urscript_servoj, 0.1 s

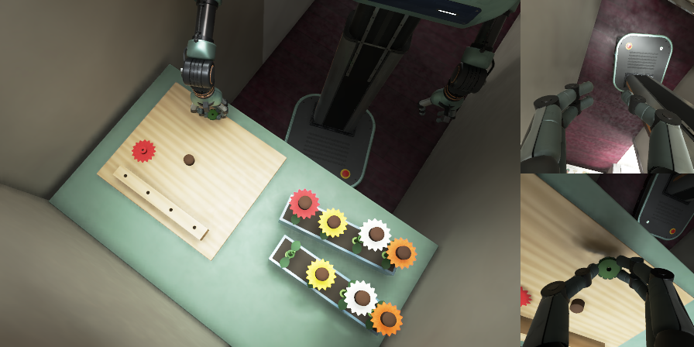R joints -28 45 102 43 -69 -102, 286 -432 68, 3 3 -100, -35 94 2, 24, tips 0 -20 146, 12 20 146, -12 21 147. L joints -59 3 114 0 -55 93, 54 253 12, 0 3 -100, 1 -100 -3, 39, tips 0 29 145, 12 -28 147, -12 -28 147. Torso joints 932. Base. Camera 709 -152 1168, -25 -7 -97, -29 96 1
servoj([-0.4844, 0.7778, 1.7748, 0.7461, -1.2045, -1.7886]) # right
rq_move(207) # right
set_thumb([0.000, -0.020, 0.146]) # right
set_index([0.012, 0.020, 0.146]) # right
set_middle([-0.012, 0.021, 0.147]) # right
servoj([-1.0239, 0.0445, 1.9853, -0.0061, -0.9583, 1.6234]) # left
rq_move(175) # left
set_thumb([0.000, 0.029, 0.145]) # left
set_index([0.012, -0.028, 0.147]) # left
set_middle([-0.012, -0.028, 0.147]) # left
set_torso([0.932])
set_base([0.000, 0.000, 0.0000])

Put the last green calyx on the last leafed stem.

servoj([-0.4039, 0.7025, 1.7957, 0.6844, -1.3100, -1.7771]) # right
rq_move(238) # right
set_thumb([0.000, -0.015, 0.144]) # right
set_index([0.012, 0.017, 0.145]) # right
set_middle([-0.012, 0.016, 0.146]) # right
servoj([-1.0247, 0.0429, 1.9855, -0.0075, -0.9576, 1.6230]) # left
set_thumb([0.000, 0.029, 0.146]) # left
set_base([0.000, 0.000, 0.0001])
